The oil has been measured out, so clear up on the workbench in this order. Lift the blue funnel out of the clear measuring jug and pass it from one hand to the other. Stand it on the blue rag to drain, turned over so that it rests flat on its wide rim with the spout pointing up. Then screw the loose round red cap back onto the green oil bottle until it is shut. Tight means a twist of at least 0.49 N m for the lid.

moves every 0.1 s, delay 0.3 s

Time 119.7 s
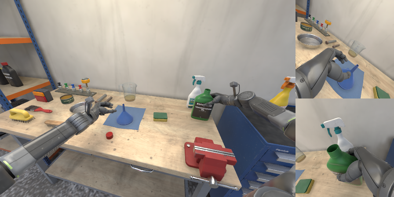C530 R593593408424560525531500595060t515509625i521584625m504583625r487582622l473583610e617560294 L447594386568544558562506422036t515479625i524428625m506427625r490460566l479460559e402574264

Rt501523497i500495499m500498499r500498500l500503500 L498495494490503517500
Rt502538492i499488497m500494498r500496499 L498495494490503517500
Rt502538491i499484497m500491498r500495499l501499500 L498495494489503517500
R500498499t502537490i499479496m500487497r501494499l501499500 L498495495489503517500
L498495495489504517500t500501500i500499500m500499500l500501501
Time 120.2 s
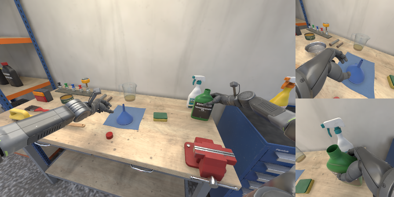C530 R593593408424560525531500595052t516512625i521579626m504579626r487579622l472578609e617560294 L444593383553572544555509417036t515479625i524428625m506427625r490460566l479460559e404553267

Rt501536490m501487497l500499500 L499496495490504517500e518494508
L499498493490504517500t500504500i500496500m500497500e517500509
L500504489490504516500t500507500i499493500m500493500e513505507
L502511482490506515500t500503500i499497500m500497500e506505504
L505520475490508514500t500507500i500494500m500494500e498510500
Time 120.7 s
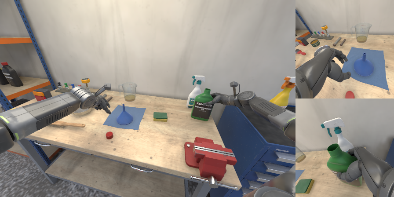C530 R593593408424560525531500595050t517513624i521578625m504578625r488578622l473577609e617560294 L443592380531592526547508412038t515480625i524427625m506426625r490460566l478461560e412546271

L507525470490509514500t500509500i500491500m500492500e493515497
Rt499536490l501499500 L507526469491509512500e491515496
L506523473493508509500i500496500
L505517480495506506500
L503509488497504504500
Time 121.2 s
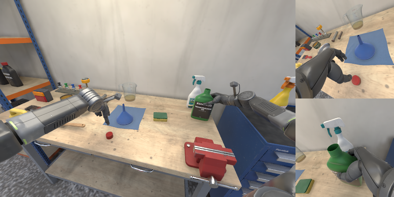C530 R593593408424560525531500595050t517513624i521578625m504578625r488578622l473577609e617560294 L444600370510599508536504407056t514489625i524417625m507417625r490460566l478461560e412550271

L501503494
hold
hold
hold
hold
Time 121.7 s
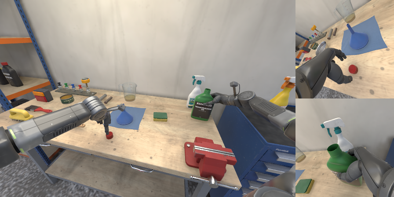C530 R593593408424560525531500595050t516513624i521578625m504578625r488578622l473577609e617560294 L445608362500600500527500404065t514493625i524413625m507413625r490460566l478461560e409553270

Rt498537490i500480496 L500499499
hold
hold
hold
hold
L500499500
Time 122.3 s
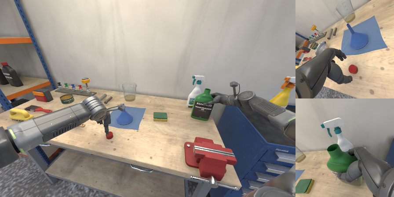C530 R593593408424560525531500595050t516513624i521578625m504578625r488578622l473577609e617560294 L445608362500600500527500404065t514493625i524413625m507413625r490460566l478461560e409553270

hold
hold
hold
L499505498
L500512498t501498500i500503500m500503500
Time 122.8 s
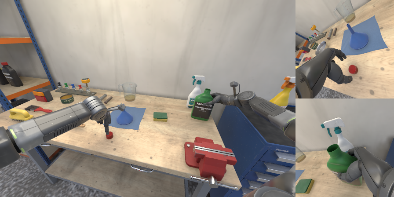C530 R593593408424560525531500595050t515513624i521578625m504578625r488578622l473577609e617560294 L446608362500600500527500404065t514493625i524413625m507413625r490460566l478461560e410553270

L500520498i500501500m500501500
L501524498t501494500i500503500m500503500r500500498l501499498
L500523498t500496500i500504500m500504500r500500501l501500500
L500519498t500499500i500501500m500501500r500500501
L499512498t500495500i500503500m500504500r500500499l500500499
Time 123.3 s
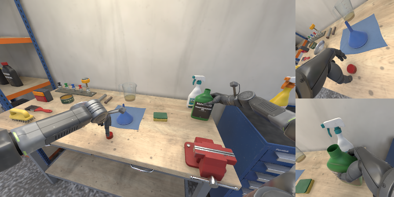C530 R593593408424560525531500595050t515513624i521578625m504578625r488578622l473577609e617560294 L446613362500600500527500404062t515492625i524415625m507415625r490460566l478461560e410556271

L500508498t500499500i500501500m500501500r500499500l500499500
Lt500495500i500503500m500503500r500500499l500500499
Lt499501500i500501500m500499500r500500501l500500501
L499499499m500499500
Lt500496500i500505500m500505500
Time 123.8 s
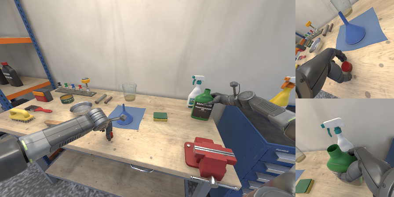C530 R593593408424560525531500595050t515513624i521578625m504578625r488578622l473577609e617560294 L446621361500600500527500404052t516486625i524419625m506419625r490460565l479461559e410561271

Lm500505500
Li500505500m500505500
Lt500496500i500505500m500505500
Lt500496500i500505500m500505500
Lt500496500i500505500m500505500
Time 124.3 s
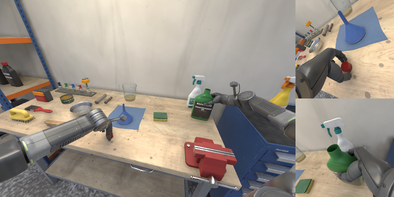C530 R593593408424560525531500595050t515513624i521578625m504578625r488578622l473577609e617560294 L446622361500600500527500404044t515483625i524423626m506423625r490460566l478461560e410561271

Lt500495500i500506500m500505500
Lt500498500i500501500m500501500
Lt500493498i500502499m500502499r500500499l500500499
Lt500491498i499503499m500502499r500500497l501500497
L500497499t500490498i499505499m500505499
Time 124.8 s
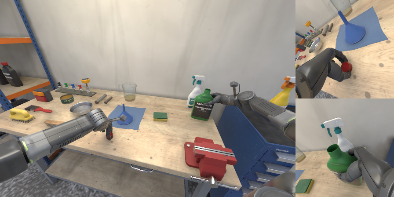C530 R593593408424560525531500595050t515513624i521578625m504578625r488578622l473577609e617560294 L446622361500600500527500404034t515479625i524430626m506430626r490460566l478461560e410561271

L500495499t500492499r500500497l501499497
L500492499t501492499r500500497
L500489499r500500497l500500498e501492500
L499488499r500500497l500500498e501490500
L499489499
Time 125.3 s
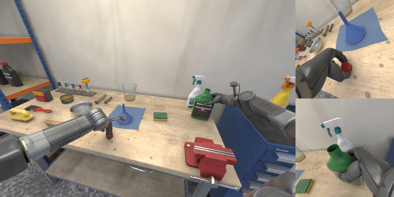C530 R593593408424560525531500595050t515513624i521578625m504578625r488578622l473577609e617560294 L446621362500600500527500404033t515478625i524430625m506429626r490460562l479460556e410561271

L500493498
L500495499r500499499l500499499
hold
Rr500495499l499499500
Lr500499499l500499499
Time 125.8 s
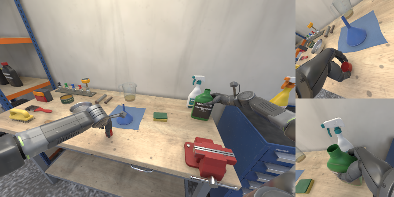C530 R593593408424560525531500595050t515513624i521578625m504578625r488578622l473577609e617560294 L446617362500600500527500404033t515478625i523430625m506430626r490460559l479460554e410558271

hold
Le501507501
Le500513500
Le500516499
R499495498 L500495498
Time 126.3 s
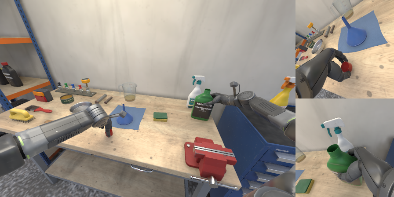C530 R593593408424560525531500595050t515513624i521578625m504578625r487578622l472577609e617560294 L446616362500600500527500404033t515478625i523430625m506430626r490458558l478458552e410557271

R498490498 L500489498
R493482495 L502478497501499500500
R486473492501498501500 L505467496501497500500
R475472486501495501500 L508456494500496500500
R467474481500492500500t504537490i500481496l501497500 L512450493500495500500
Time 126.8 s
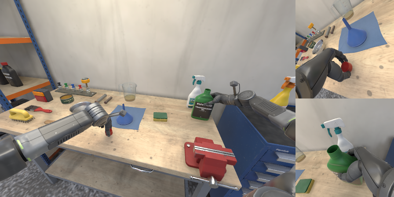C530 R593592408424560525531500595050t513513624i521578625m504578625r487579622l472578609e617560294 L446614361500600500527500404033t515478625i523430625m506430626r490458558l478458552e409561270

R458481476500490500500 L515446492500493500500
R452487474500488500500 L516446492500493500500
R449492472500487500500 L516446492500493500500e519467505
R449493472500488500500 L515446492500493500500e522462502
R449494472500489501500 L515447491500492500500e525459500
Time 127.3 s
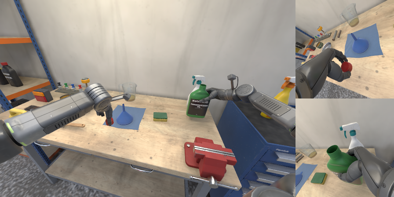C530 R580582401422560518522500597050t513513624i521577625m504578625r487579621l472578609e619559290 L451594359500600500535500406033t515478625i523430625m506430626r490458558l478458552e412551271

R447495471500490501500 L515446491500492500500e527463499
R448496471501491500500t505537490 L515451492500493500500e528470499
R448496471500491500500 L514457493500494500500e528470496
R448496472500491500500 L512468493500494500500e526474496
R448497472500491500500 L509478494500494500500
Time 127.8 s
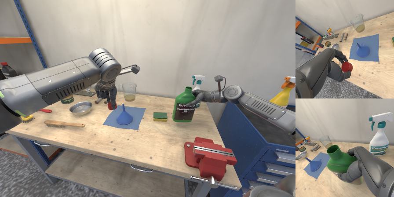C530 R551581385420559501501500600050t513513624i521577625m504578625r487579621l472578609e620559288 L460564356500600500548500412033t515478625i524430625m506430626r490458558l478458552e421532271

R447498472500491500500 L508488495500495500500
R447497472500491500500 L507493495500496500500
R448498472500492500500 L507496495500496500500
R448498472500493500500 L506496495501496500500
R448499471500493500500 L507496495501496500500
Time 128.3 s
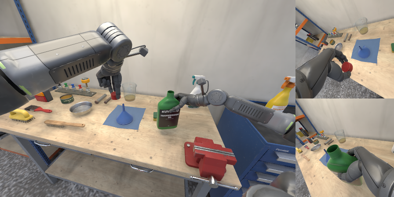C530 R525580371421560488485500599050t515513624i521578625m504578625r487579621l472577609e618557291 L466552353500600500556500417033t515478625i524430625m506430626r490458558l478458552e432522270

R447500471500494501500 L507496495500496500500
R450503473500495501500 L507496495500495500500
R453505474500495500500 L508496495500496500500
R461510478500496500500 L511497494500496500500
R469516482500497500500e484502520 L514498492500497500500
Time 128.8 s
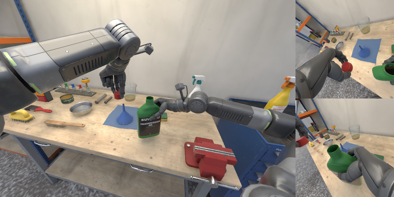C530 R499582357422559479473500596050t515513624i521578625m504578625r487578621l472577609e612558303 L469551352500600500562500422033t515478625i524430625m506430626r490458558l478458552e436521270

R481519488 L518504490500497500500
R490517493 L520510489
R496513496 L517516491
R499507498 L512519493
R500502498 L505517496
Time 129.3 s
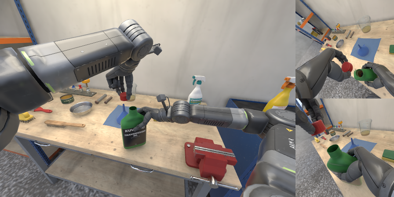C530 R483590348424559475468500595050t515513624i521578625m504578625r487578621l473577609e603560314 L476552349500600500567500426033t515478625i524430625m506430626r490458558l478458552e442520271

L501513497
L499506498
hold
hold
L501503499
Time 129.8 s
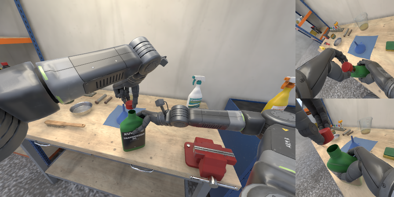C530 R482593348424559475468499595050t515513624i521578625m504578625r487578621l473577609e602561315 L481560347500600500567500426033t515478625i524430625m506430626r490458558l478458552e441523273

L502506499
L502508499
L502507499
L501504498
L500501498
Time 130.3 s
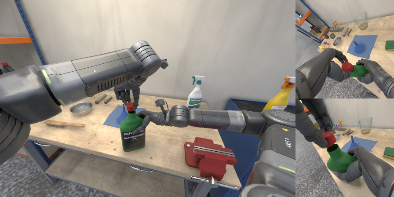C530 R483593348424559475468500595050t516513624i521578625m504578625r487578621l473576609e602561315 L481562348500600500567500426033t515478625i524430625m506430626r490458558l478458552e441525273

hold
hold
L499500499
Rt500538490m500489497r500496500l501499500 L499502500
L499503500e503499500
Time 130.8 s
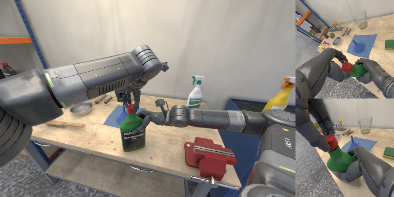C530 R483593348424559475468500595050t517513624i521578625m504578625r487578621l473576609e603561315 L482564347500600500567500426033t515478625i524430625m506430626r490458558l478458552e441526274

L500504499
L500504499
Rt499537490r500495499 L499505499
R500498499 L499499499
Lm500505498r499499499
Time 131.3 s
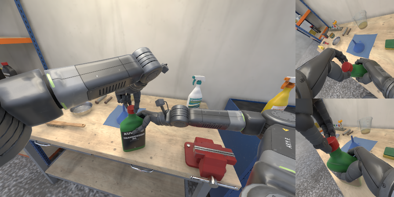C530 R483593348424559475468500595050t517513624i521578625m504578625r487578622l473576609e603561315 L482566348500600500567500426033t515478625i524430625m506430626r490458558l478458552e441525274

hold
hold
R499498499
hold
hold
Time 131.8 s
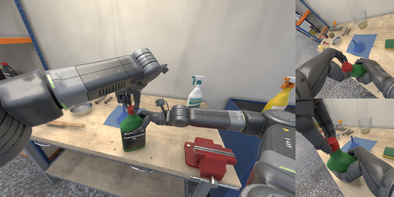C530 R483593348424560475468500595050t516513624i521578625m504578625r487577622l473576609e603561315 L482566348500600500567500426033t515478625i524430625m506430625r490458557l478458552e441526274

Rt498537490 L500498499
hold
L501499498
L500502498
L500504498
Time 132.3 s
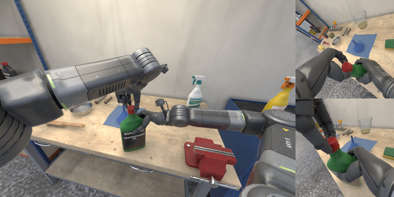C530 R483593348424559475468500595050t516513624i521578625m504578625r487578622l473576609e603561315 L482566348500600500567500426033t515478625i524430625m506430625r490457557l478458552e441526274

L499505499
L499505499
L499505499
L499505498
L500505498
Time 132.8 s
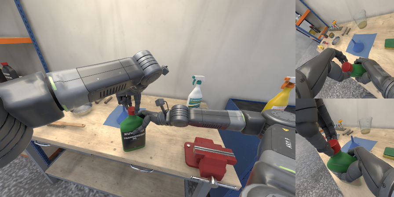C530 R483593348424559475468500595050t515513624i521577625m504578625r487578622l473577609e602561315 L482568348500600500567500426033t515478625i524430625m506430625r490457557l478458552e441526274

L500505498
R500497499 L500499498
hold
hold
Rt501537490l500499500
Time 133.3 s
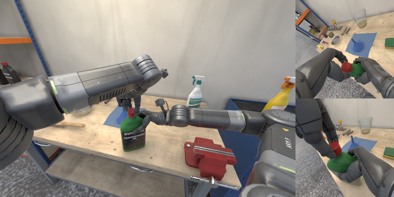C530 R483593348424559475468500595050t515513624i521578625m504578625r487578622l473577609e603561315 L482570348500600500567501426033t515479625i523431625m506431625r490457557l478458552e440528274

hold
hold
L499499499t500490498i500503500m500504499
L499499499500514500500t501485497i500506499m499506498
L500500499500533500500t501480495i499508498m499508497
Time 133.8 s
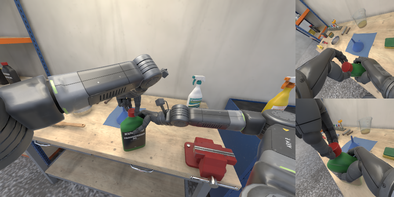C530 R483593348424560475468500595050t514513624i521577625m504578625r487578622l473577609e603561315 L482570347500600500567500426033t515479625i523431625m506431625r490457557l478458552e440528274

L499500499500546499500
L499499498500550499500t501480495i499508498m500509497r500499499l500500499
L500500499500551500500t501481495
L501500499500551500500
Rt502537490l500498500 L501500499500551499500
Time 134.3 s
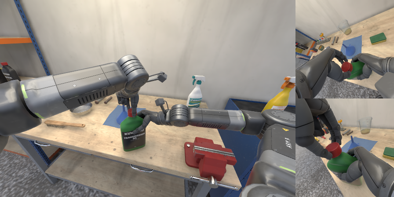C530 R483593348424560475468500595050t514513624i521578625m503578625r487578622l473577609e602561315 L482570348500600500527500404032t516478625i524431625m505431625r490457557l478458552e430529273

L501500499500552499500
L500500499501551500500
R500498498 L500500498501550500500
L500500498500551500500t499481495
L501500498500546500500t499487498i499506499m500505499
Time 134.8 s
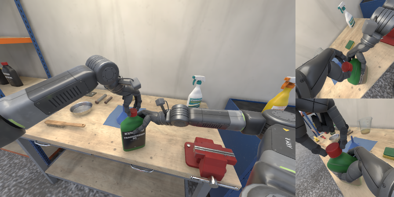C530 R483593348424559475468500595050t514513624i521578625m503578625r487578622l472577609e603561315 L483570348499600499442499418031t517478624i524431625m505431625r490457556l478458551e418542273

L501500498500529499500t500497500i500501500m500501500
L501500497t500501500i500499500m500499500
Lt500501500i500499500m500499500
Lt499501500i500498500m500498500
Lt499502500i500497500m500497500
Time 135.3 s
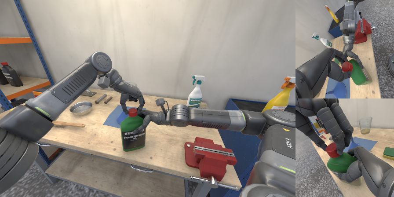C530 R483593348424559474468500595050t515513624i521578625m503578625r487578622l472577609e603561315 L483570348500600500404500474033t517479625i524430626m505431625r490457556l478458551e430547277

Lt499506500i500492500m500493500r500501502l500501501
Lt498506499m500493500r500502506l501502505
L500497498t498503499m501495500r500501504l501501503
Lr500503504l501502503
L499497498500494500500t500499500r500502504l501502503
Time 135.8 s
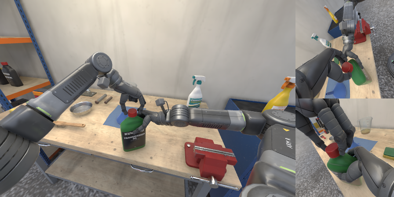C530 R483593348424559474468500595050t514513624i521578625m503578625r487578622l472577609e603561315 L483570348500600500404500474045t517484625i524424626m505425625r490458558l478459552e430547277

L499498498500477501500
L498498498500460501500
L499499498501451500500r500499502l500500501
L499499498501450499500
L500499498500450499500l500499501
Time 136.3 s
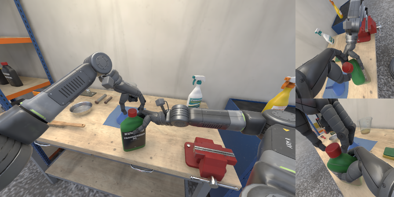C530 R483593348424559475468500595050t514513624i521578625m503578625r487578622l472577609e603561315 L483570348499600499411499455049t515486624i524421626m506421625r490460564l479462558e427547276

L501498498500450499500
L500498498500449500500l500499501
L500499498500449500500
L499499498500450500500
Rt503538490 L499499498500449500500
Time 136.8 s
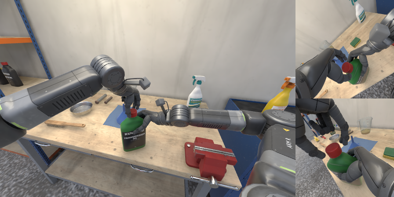C530 R483593348424559475468500595050t514513624i521578625m503578625r487578622l472577609e603561315 L483570348500600500478500403049t515485624i524421626m506421625r490459566l478461559e419541273

L499498498500455500500t500496500i500504500m500504500
L500498498501472500500t500495500i500505500m500505500
Lt500495500i500506500
Lt500496500i500506500m500505500
Lt500496500i500506500m500505500
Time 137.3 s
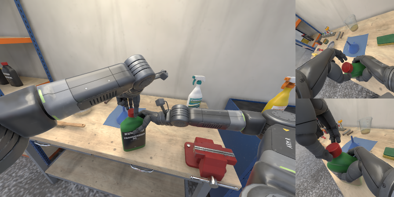C530 R483593348424559475468500595050t514513624i521578625m503578625r487578622l472577609e603561315 L482570348500600500551500414047t515485624i524422626m506422625r490459566l478461559e434533275

Lt500501500i500506500m500505500
Li500501500m500505500
L501500498t500494499i499502499m500501499
Lt500486498i499505499m500502499r500500497l501500498
L500501498t501480496i499508498m500505498
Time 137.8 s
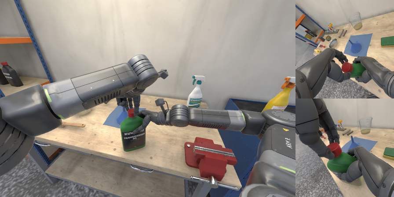C530 R483593348424560475468500595050t514513624i521577625m503578625r487578622l472577609e603561315 L482570348500600501559501419035t515481624i524432626m506431625r490459566l478461559e437533276

Lt501482496i499509498m500507498r500500497l501499497
Li499510497m500509497r500500497
L499500499500506500500r500500497l501500498
L500500499499523500500r500500497l500500498
L500500499499540500500
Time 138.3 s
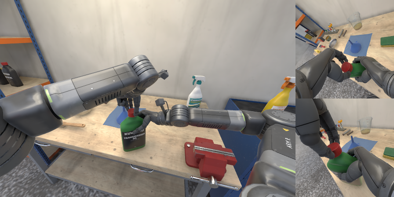C530 R483593348424559475468500595050t515513624i521578625m503578625r487578622l472577609e603561315 L482570348500600501559501419032t515478624i524432625m506430625r490459563l479460557e437533276

L499500498500549499500i498509498m499507498r500499497l500500498
L499500498500551499500
L500500498500551499500t502482496r500499497l500499498
L501499499501551500500
L501500499501551499500
